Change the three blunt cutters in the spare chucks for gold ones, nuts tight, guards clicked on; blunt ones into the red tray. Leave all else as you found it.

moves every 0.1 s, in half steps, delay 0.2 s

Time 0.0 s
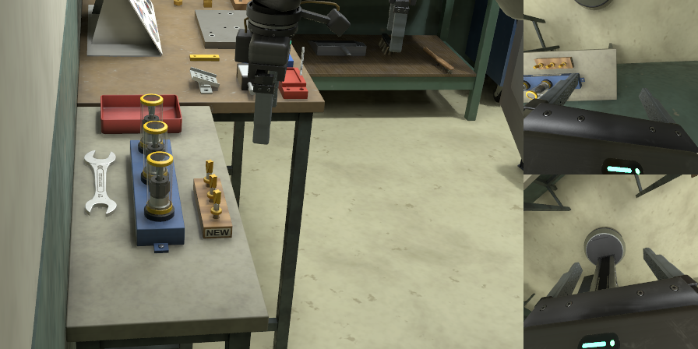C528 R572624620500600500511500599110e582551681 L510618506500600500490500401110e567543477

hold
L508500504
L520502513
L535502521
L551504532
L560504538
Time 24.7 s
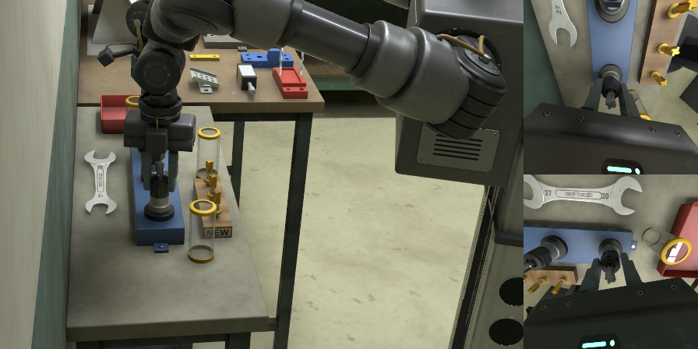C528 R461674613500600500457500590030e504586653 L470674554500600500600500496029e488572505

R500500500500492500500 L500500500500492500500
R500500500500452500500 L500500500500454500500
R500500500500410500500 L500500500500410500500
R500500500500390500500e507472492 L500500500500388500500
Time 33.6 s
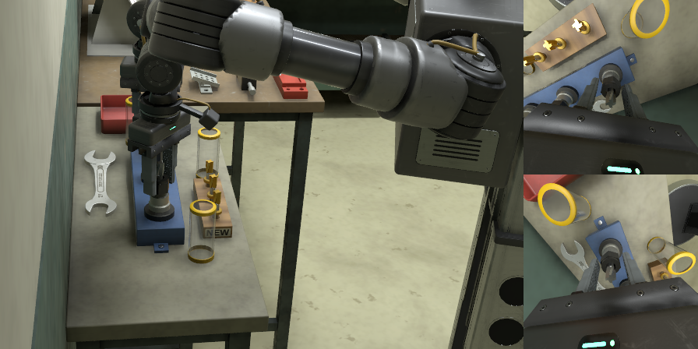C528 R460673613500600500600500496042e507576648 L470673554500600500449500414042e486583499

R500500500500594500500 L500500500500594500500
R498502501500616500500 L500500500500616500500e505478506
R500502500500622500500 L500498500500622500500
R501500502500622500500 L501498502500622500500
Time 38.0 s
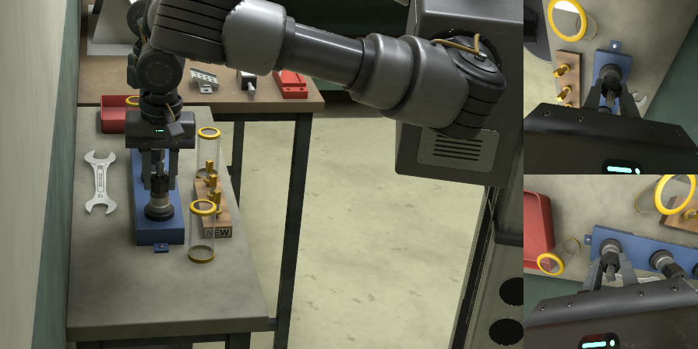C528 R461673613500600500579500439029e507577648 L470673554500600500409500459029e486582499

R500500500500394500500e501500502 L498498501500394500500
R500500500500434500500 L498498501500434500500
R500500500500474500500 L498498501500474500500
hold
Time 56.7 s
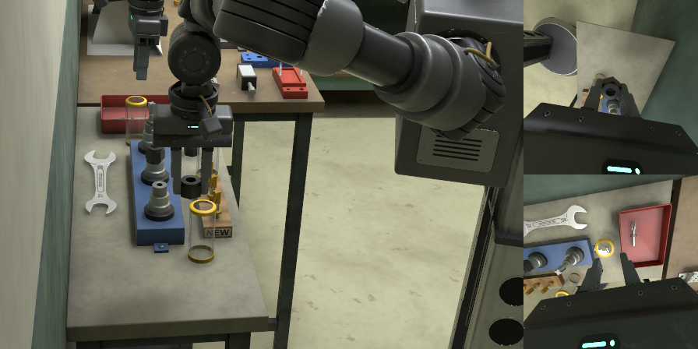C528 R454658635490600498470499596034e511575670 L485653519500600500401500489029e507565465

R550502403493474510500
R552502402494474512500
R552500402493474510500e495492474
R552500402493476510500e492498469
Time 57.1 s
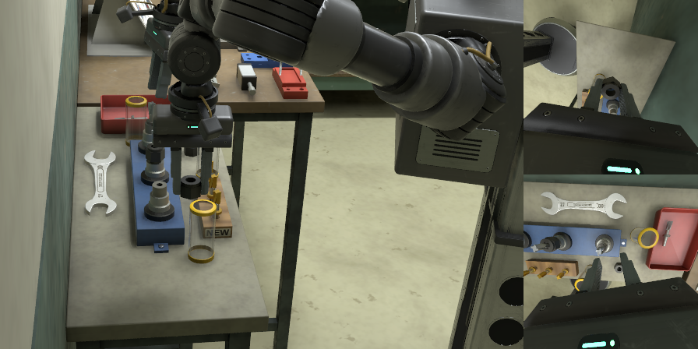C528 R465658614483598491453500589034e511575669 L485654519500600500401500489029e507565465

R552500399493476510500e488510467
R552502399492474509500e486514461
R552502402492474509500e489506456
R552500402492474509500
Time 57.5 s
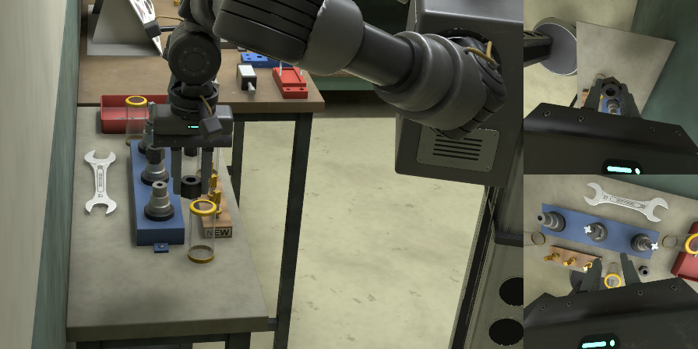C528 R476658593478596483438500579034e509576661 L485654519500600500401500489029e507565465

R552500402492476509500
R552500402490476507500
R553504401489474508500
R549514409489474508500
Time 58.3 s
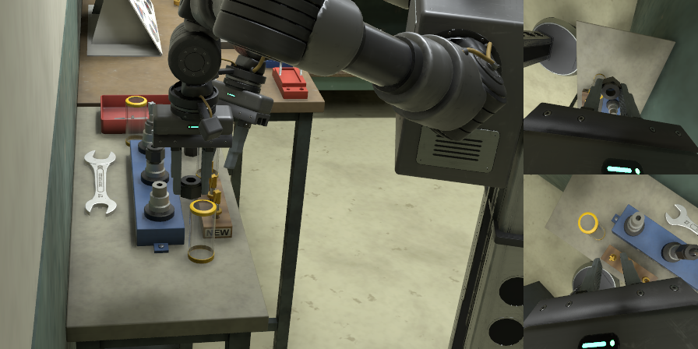C528 R495667558476591466417500556034e505584639 L485654519500600500401500489029e507565465

R501524502e496520501
Re498506501
hold
hold
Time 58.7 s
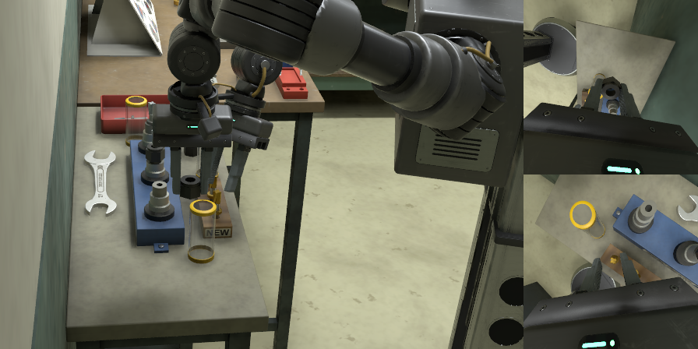C528 R495673558476591465417500556034e504589639 L485654519500600500401500489029e507565465

R496516501
R493532500
R496538501
R500534500497500500500
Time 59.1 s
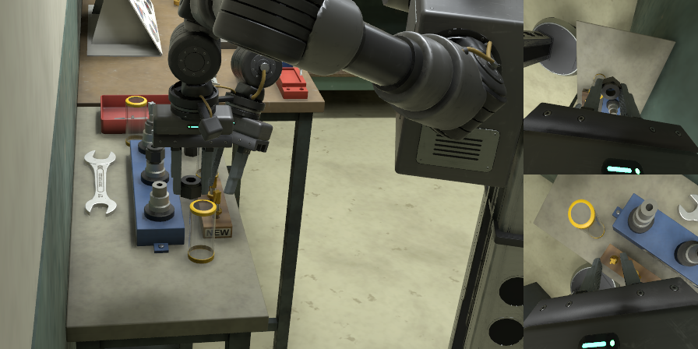C528 R494676558476591466417500556034e503591638 L485654519500600500401500489029e507565465

R500522500
hold
hold
hold
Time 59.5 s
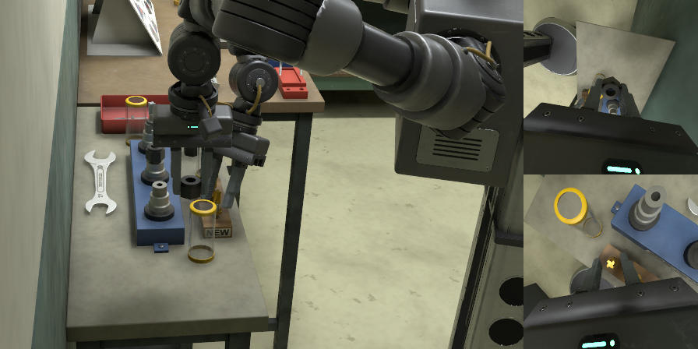C528 R494681558477590464417500556034e503596639 L485654519500600500401500489029e507565465

R500498500500500500466
hold
R501500502
hold
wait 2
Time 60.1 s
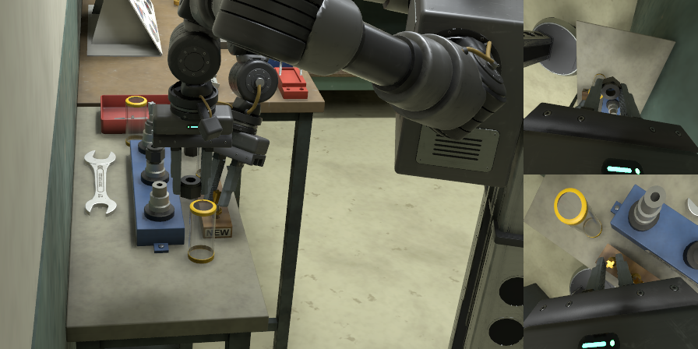C528 R494681558476590464417500556013e503596639 L485654519500600500401500489029e507565465

R500498500
R500484500
R500464500
R496440501e509446498
R488422497501498502500
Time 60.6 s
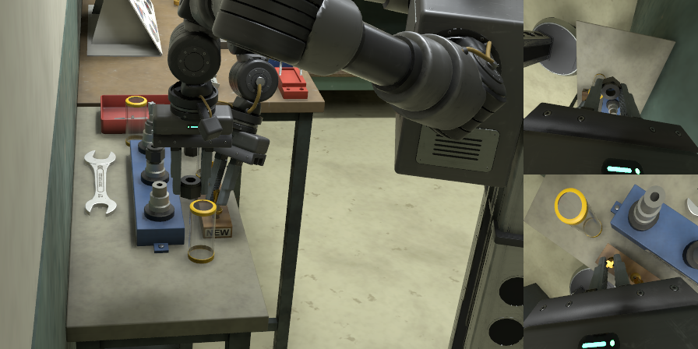C528 R494678558477591465417500556013e503593639 L485654519500600500401500489029e507565465

R463422490501492502500
R438434486500486500500
R422442488499484498500
R422446488500484500500
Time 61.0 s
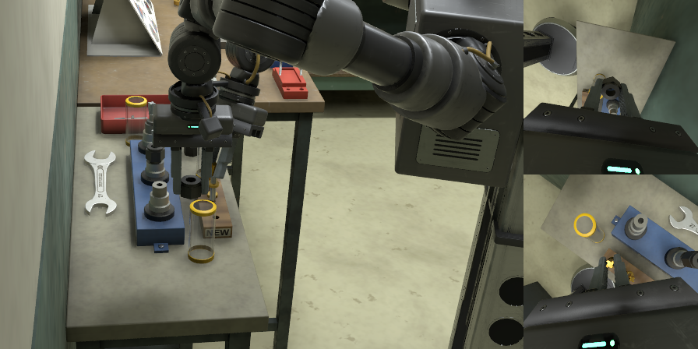C528 R489664556477591464415499553013e505582640 L485653519500600500401500489029e507565465

R433454487500486500500
R449466488498488501500
R467490492
R480512497501498502500
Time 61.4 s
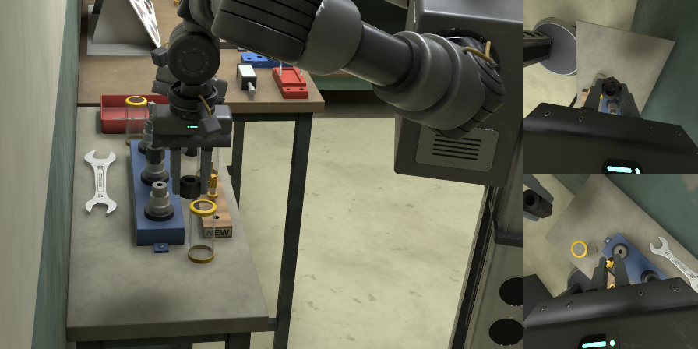C528 R473654554482591462410501543013e506579637 L485654519500600500401500489029e507565465

R493524500
R498524501e498510497
R503516500e498506501
hold
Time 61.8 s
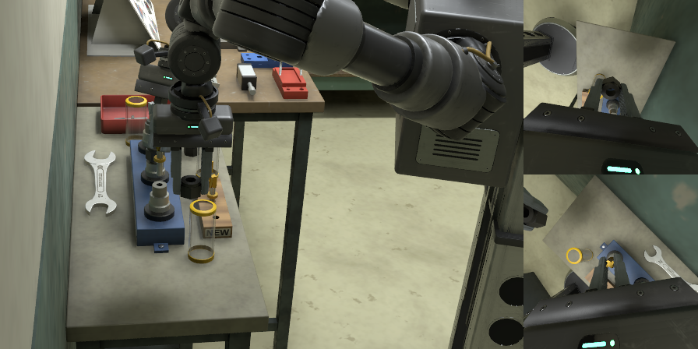C528 R470656553483591462409500541013e506581636 L485654519500600500401500489029e507565465

hold
hold
R500506500
R500514500
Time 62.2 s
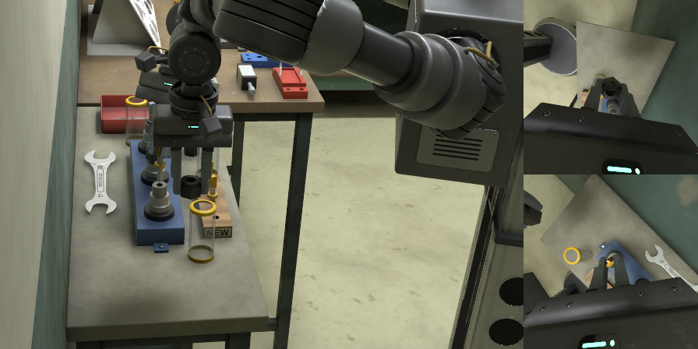C528 R470657553483591462409500541013e505581636 L485654519500600500401500489029e507565465

R500518500
R500516500
hold
hold
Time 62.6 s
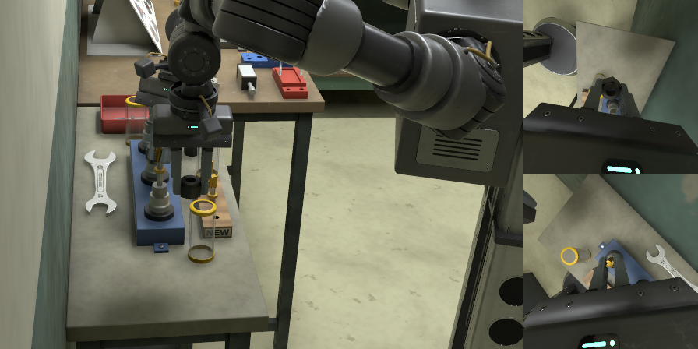C528 R470661553483591462409500541013e505584635 L485654519500600500401500489029e507565465

hold
R500510500
R501522502
R501526502
R500522500497500500521
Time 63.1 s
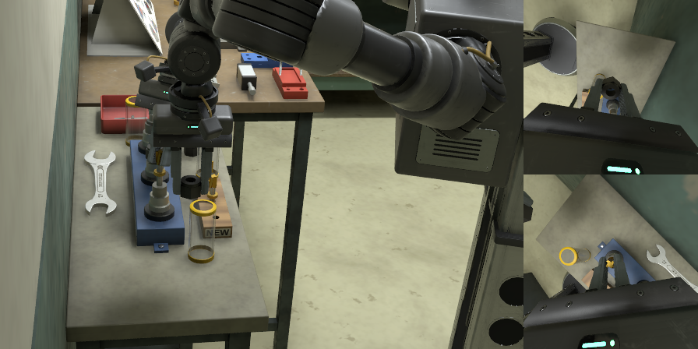C528 R470663553483591462409500541013e504585635 L485654519500600500401500489029e507565465

R500514500
R502504499500500500500
hold
hold
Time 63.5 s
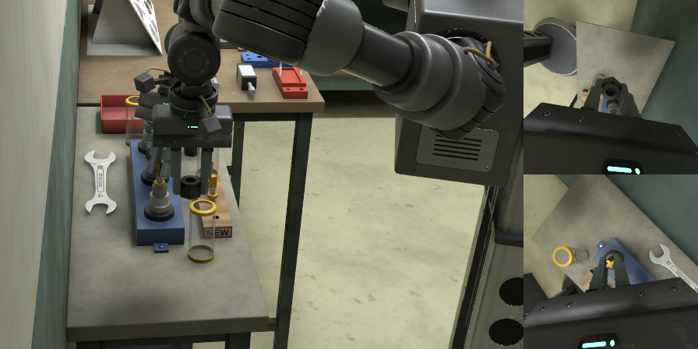C528 R470667553483591461409500541031e504588636 L485654519500600500401500489029e507565465

R500500500
R501496502
R501482502
R500462503e506470505
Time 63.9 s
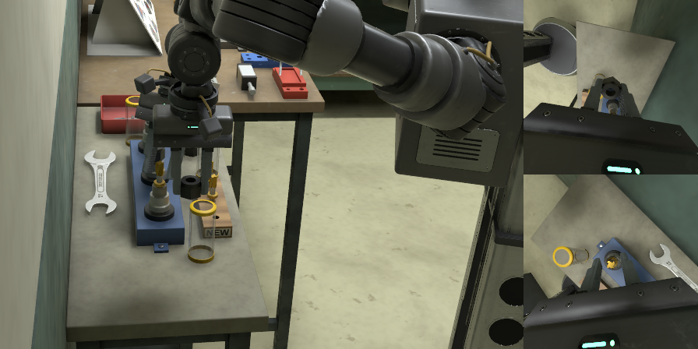C528 R470666553483591461409500541034e504588636 L485654519500600500401500489029e507565465

R497442520498504501500e508458521
R493434540497510502500e510456547
R488452571492518503500e507474580
R483474595491524504500e506492602
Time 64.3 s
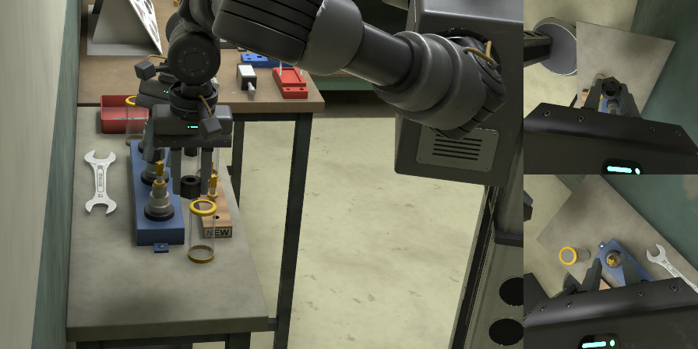C528 R469657555481590461410500543034e505580641 L485654518500600500401500489029e507565465

R480488607489526506500e509504610
R480490607490526507500e517504607
R481490606492526506500e522504601
R482488603492526506500e527504597
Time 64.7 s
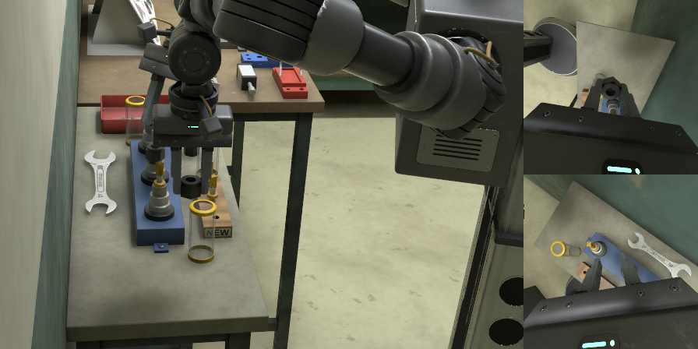C528 R466652575471586459419500558034e508580663 L485654519500600500401500489029e507565465

R483490605492526509500e532506593
R481494606492526509500
R482508600493526508500
R484528586495522506500 L500498500
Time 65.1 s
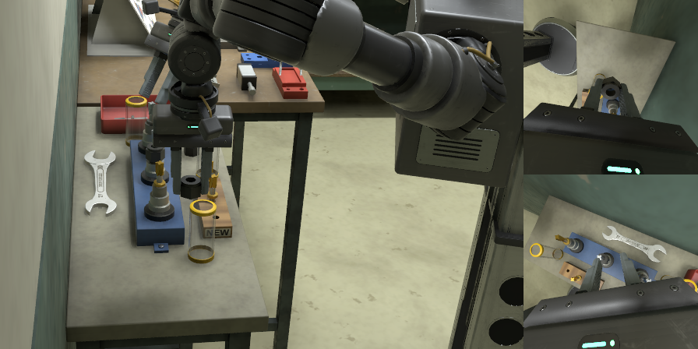C528 R462650598458582461431500573034e514581684 L485654519500600500401500489029e507565465

R491556552498514504500
R496574518e497546512
R500566500500500500500
R499546498
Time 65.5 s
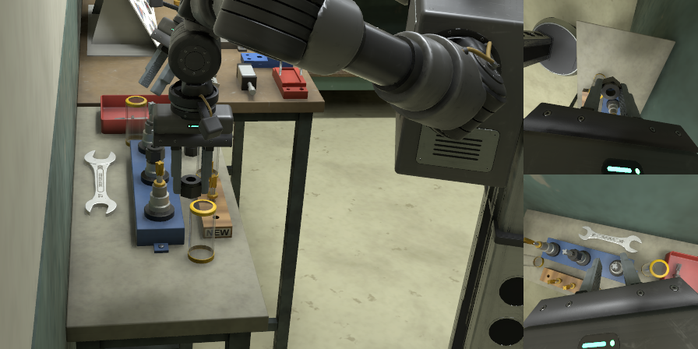C528 R459658613450579464441500581034e517590693 L485653519500600500401500489029e507565465

R500522500
R503506500
R503500500
hold
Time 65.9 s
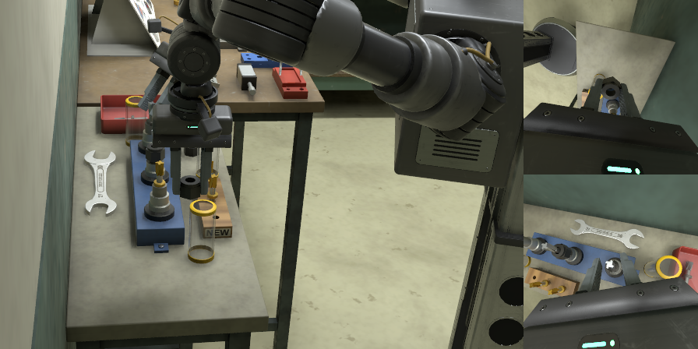C528 R459666612450579464441500581034e516594693 L485653519500600500401500489029e507565465

R500500500500500500466
R500500500
hold
hold
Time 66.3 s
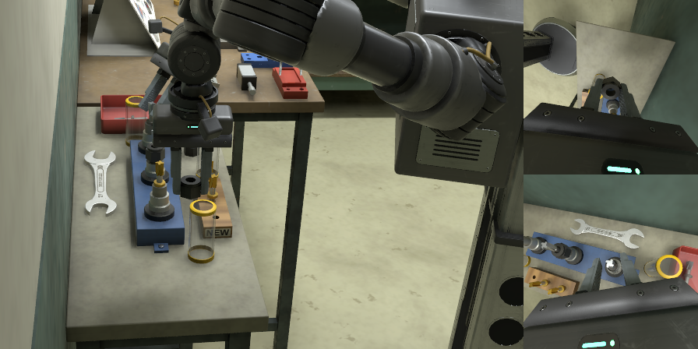C528 R459666612450579464441500581034e517594693 L485654519500600500401500489029e507565465

hold
hold
R500496500
R500480500
R500458500
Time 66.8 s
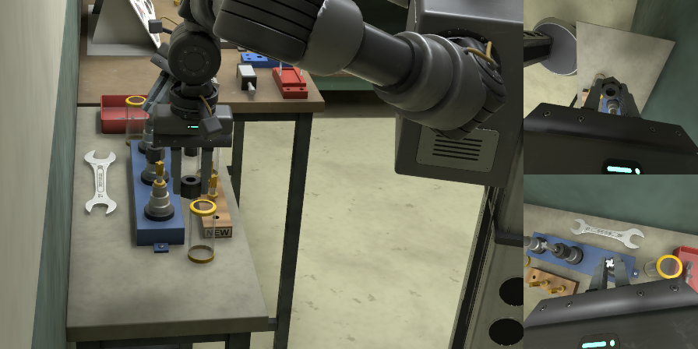C528 R459666612450579464441500581013e517594693 L485653519500600500401500489029e507565465

R500430500
R499416506502500499500
R496440528507498490500e513444498
R489476553514494482500e510458497
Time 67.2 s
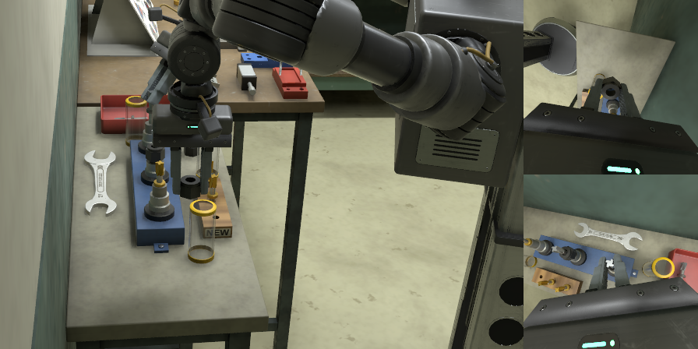C528 R459655613450579464441500581013e518586693 L485653519500600500401500489029e507565465

R484510572519492476500e502478493
R480532584523492471500e494490485
R481544586525492469500e486492471
R483542585524492472500e480494463
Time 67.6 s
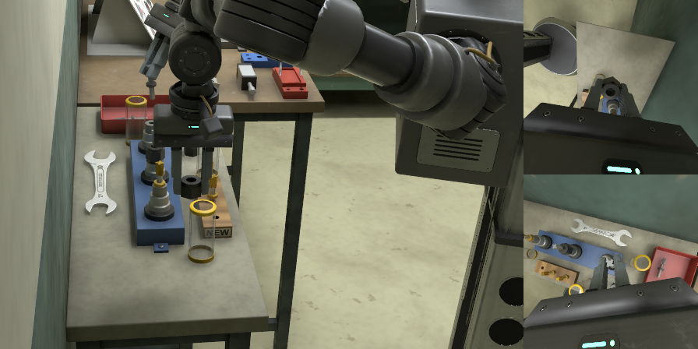C528 R456652625464589471438500578013e519580691 L485653519500600500401500489029e507565465

R483540585524492472500e474496452
R483540587527492473500
R481540589527492473500
R481540586528492474500
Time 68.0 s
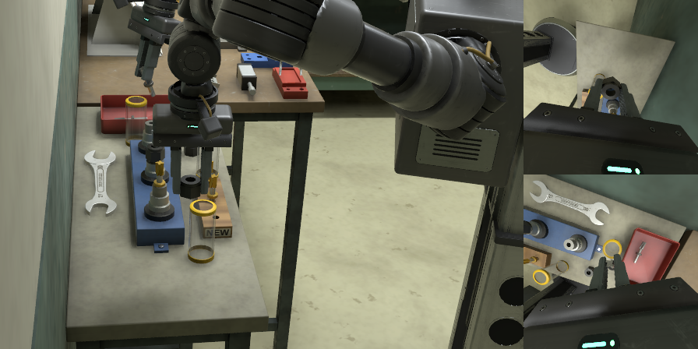C528 R453661643485598486433501574013e514580682 L485653519500600500401500489029e507565465

R485538574523492478500
R487534557520494483500
R492534533
R497534512506498498500
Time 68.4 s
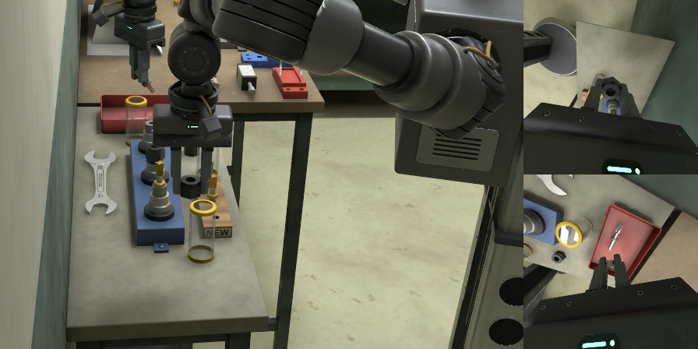C528 R449669660504600502429501570013e506586664 L485654519500600500401500489029e507565465

R501524504
R501510502
hold
hold
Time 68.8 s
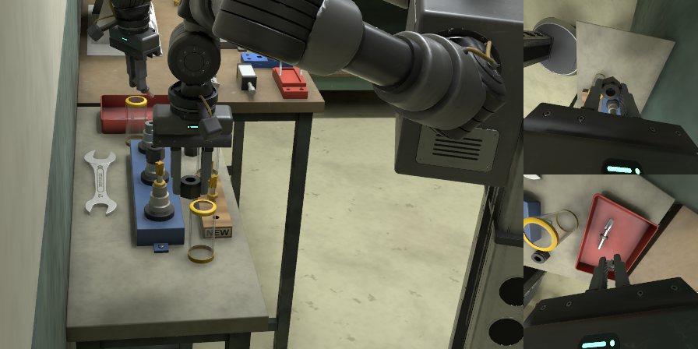C528 R448675663506600506428500569013e505590662 L485653519500600500401500489029e507565465

R503512500500510500500
R504526502500518500500
R502536503500514500500
R500536503500506500500
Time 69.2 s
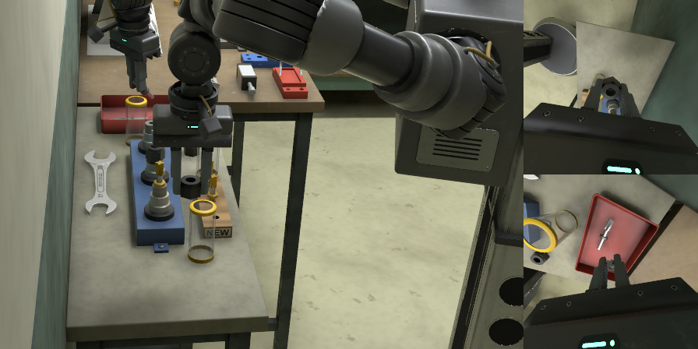C528 R449677662506600506431500573013e505593663 L485653519500600500401500489029e507565465

R500532500
R502522499500500500513
R502512499
hold
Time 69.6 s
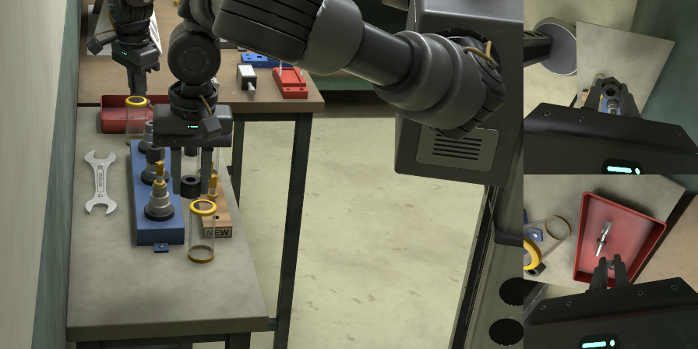C528 R449684663507600506435500576018e504597662 L485654519500600500401500489029e507565465

hold
R500496500
R500480500
R500458500
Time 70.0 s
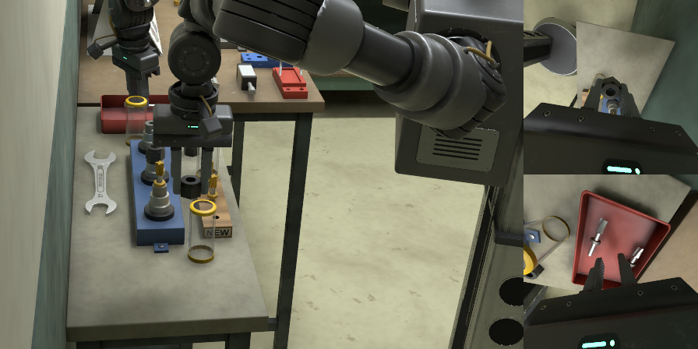C528 R449685663507600506434500576026e504598662 L485653519500600500401500489029e507565465

R502430499
R507416490500500500508e512436503
R522432459498498504500e520434527
R535462427493496508500e524452549
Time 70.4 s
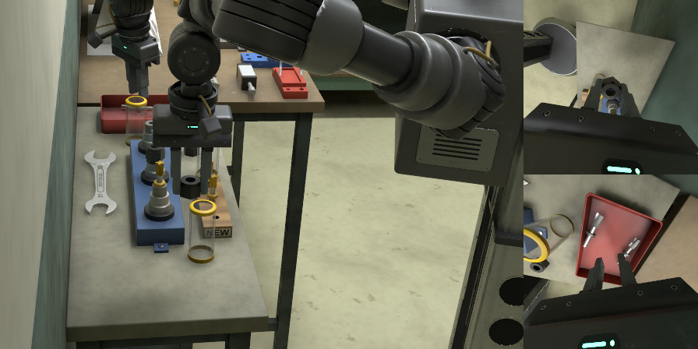C528 R449674662506600506434500576026e506588663 L485654519500600500401500489029e507565465

R544482408490494510500e520468547
R546496401490494510500
R548502400490494510500
R547502398489494508500
